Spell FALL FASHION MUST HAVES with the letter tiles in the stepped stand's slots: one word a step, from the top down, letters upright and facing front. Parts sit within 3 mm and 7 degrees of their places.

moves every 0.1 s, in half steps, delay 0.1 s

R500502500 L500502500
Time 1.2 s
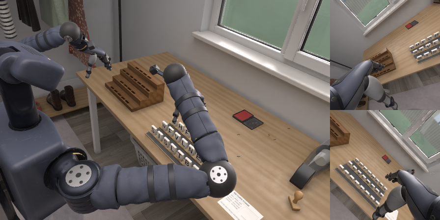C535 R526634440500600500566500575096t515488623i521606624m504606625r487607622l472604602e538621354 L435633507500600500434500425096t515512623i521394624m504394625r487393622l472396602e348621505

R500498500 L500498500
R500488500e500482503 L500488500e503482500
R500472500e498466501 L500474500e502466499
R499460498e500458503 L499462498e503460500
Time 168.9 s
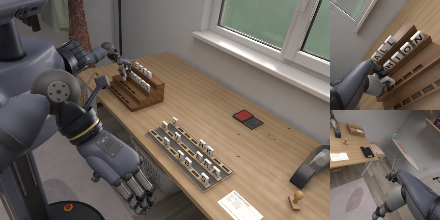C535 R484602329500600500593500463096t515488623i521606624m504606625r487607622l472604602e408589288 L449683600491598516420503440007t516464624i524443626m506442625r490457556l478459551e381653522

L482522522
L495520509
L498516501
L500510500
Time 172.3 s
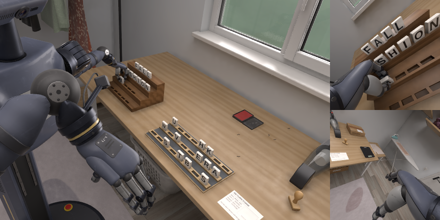C535 R484602329500600500593500463096t515488623i521606624m504606625r487607622l472604602e408589288 L445698608503600499421502439009t515465625i524441627m506441625r490457556l478459551e388654526

Lt500504500i500496499m500496500
Lt500504500m500495500
Lm500495500
Li500499500m500495501
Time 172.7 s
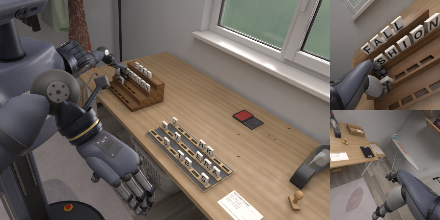C535 R484602329500600500593500463096t515488623i521606624m504606625r487607622l472604602e408589288 L445698608503600499421502439016t515470625i524438626m506440624r490457556l478459551e387654525

Lm500494501
hold
L503494503t500502500i500497500m500491502r500501502l500501503
L504480505m500490502r500502506
L504460502m500491502r500501505l501503504
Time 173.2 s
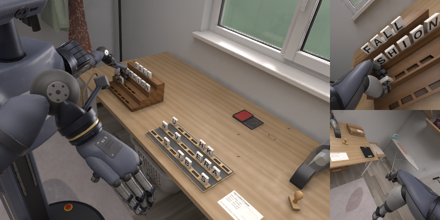C535 R484602329500600500593500463096t515488623i521606624m504606625r487607622l472604602e408589288 L444697608503600499421502438019t515471625i524437626m506437624r490457556l478459552e387654525

L506442495m500493501r500501503l501501505
L517440479r500502503
L531456455500500500500m501500500r500502503
L543478435t500501500i500499500m500504500r500501503l500500502
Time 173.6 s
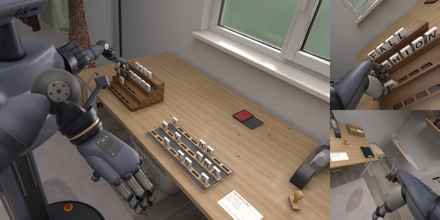C535 R484602329500600500593500463096t515488623i521606624m504606625r487607622l472604602e408589288 L446687606503600499421502439026t515472625i524434626m506428626r490460562l479461557e385651526

L553492419m500505500
L558500413502502499500m500504499
L558502410r500499501
L558504410r500499501
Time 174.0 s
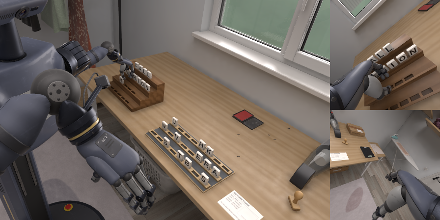C535 R484602329500600500593500463096t515488623i521606624m504606625r487607622l472604602e408589288 L457683590503600500421503439025t515473625i524433626m506432626r490461565l478461559e382655521

L558502410500500497500
L558502410
L558502410502502499500
L560502411
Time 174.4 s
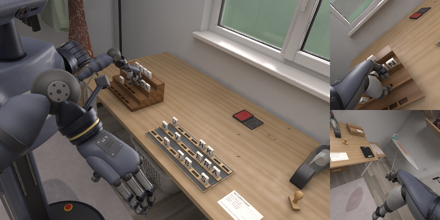C535 R484602329500600500593500463096t515488623i521606624m504606625r487607622l472604602e408589288 L469683570505600501421504439025t515473625i524433626m507433625r490460566l478461559e383661515

L560504411502502499500
L563506416
L570508421502500499500
L578510428
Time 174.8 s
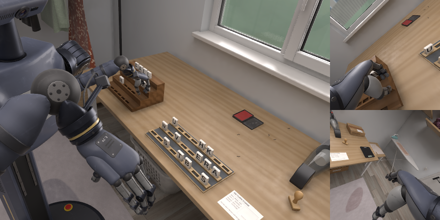C535 R484602329500600500593500463096t515488623i521606624m504606625r487607622l472604602e408589288 L482684551505600502420506440025t515473625i524433626m507433625r490460566l478461559e389666512

L583512434502502499500
L586516441
L591518447502502499500
L594520451
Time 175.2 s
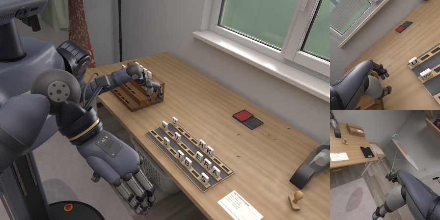C535 R484602329500600500593500463096t515488623i521606624m504606625r487607622l472604602e408589288 L500686536506600504420507440025t515473625i524433626m507433625r490460566l478461559e404672512

L593520453
L584522458
L569524468502500499500
L548526477
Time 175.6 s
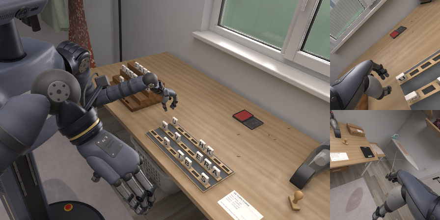C535 R484602329500600500593500463096t515488623i521606624m504606625r487607622l472604602e408589288 L520690526506600504420507441025t515473625i524433626m507433625r490460566l478461559e422675510

L527526486
L511524494
L502520499
L500514500
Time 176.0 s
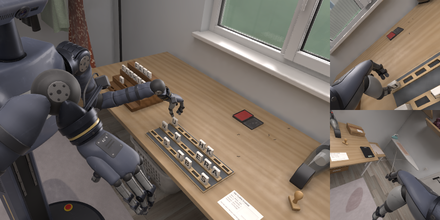C535 R484602329500600500593500463096t515488623i521606624m504606625r487607622l472604602e408589288 L527695523506600505420508441025t515473625i524433626m507433625r490460566l478461559e427676507

hold
hold
hold
L500518500
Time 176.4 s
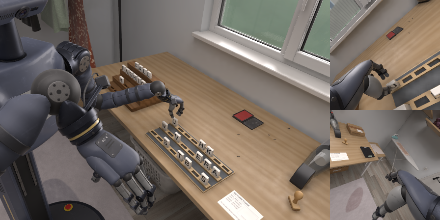C535 R484602329500600500593500463096t515488623i521606624m504606625r487607622l472604602e408589288 L527697523507600505420508441025t515473625i524433626m507433625r490460566l478461559e427676507

L500534500
L500544500
L498542501t500497500i500503500m500503500
L498534501t500495499i499503499m499502500
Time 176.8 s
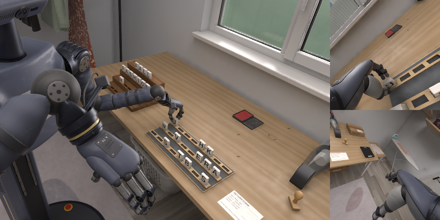C535 R484602329500600500593500463096t515488623i521606624m504606625r487607622l472604602e408589288 L527703523506600505420508441025t515473625i524433626m507433625r490460566l478461559e425677505

L500524500t500498500i500502500m500502500
L500512500t500496499i500502500m500501500
Lt500501500i500499500m500499500
Li500501500m500500501
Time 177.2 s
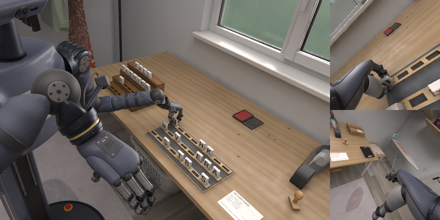C535 R484602329500600500593500463096t515488623i521606624m504606625r487607622l472604602e408589288 L527707523507600505420508441018t515469624i524436625m506435625r490460566l478461559e424678504

Lt500498500i500504500m500504500
Lm500505500
Li500505500m500506500
Lt500497500i500505500m500505500
Li500505500m500505500
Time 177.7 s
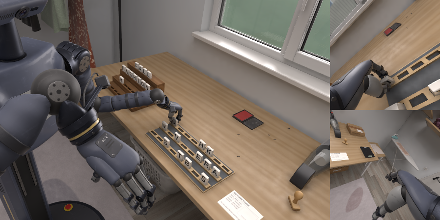C535 R484602329500600500593500463096t515488623i521606624m504606625r487607622l472604602e408589288 L527707523507600505420508441011t515467624i524441626m506441626r490460566l478461559e424678504

Lt500501501i500502500m500501500
Lt500495499i499502499m500502499
L500504500t501489496i499504498m499504497r500500497l501500497
Lt501485495i499506498m499506497
